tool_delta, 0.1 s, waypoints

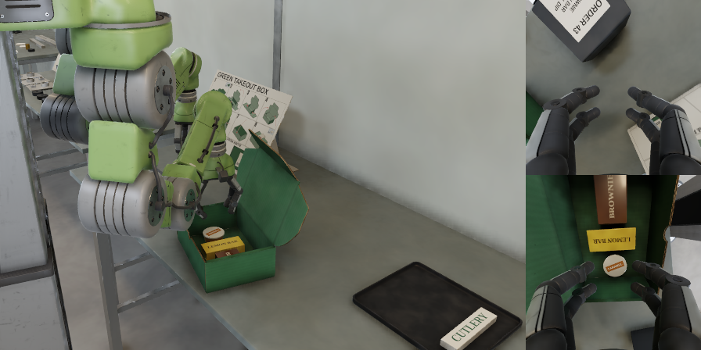R -108 617 1120, 0 100 1, -93 1 -37, 53, tips 19 -34 146, 18 35 146, -18 34 147, -18 -34 146. L -213 584 1426, 0 100 0, 9 1 100, 40, tips 18 28 146, 18 -28 147, -18 -28 146, -18 28 147. Base. Camera 1522, 1 42 91, 100 -1 0

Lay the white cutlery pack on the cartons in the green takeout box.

R581496479501501517500t500500500i500500500m500500500r500500500 L500499499500500500499t500500500i500500500m500500500r500501500 B500500500
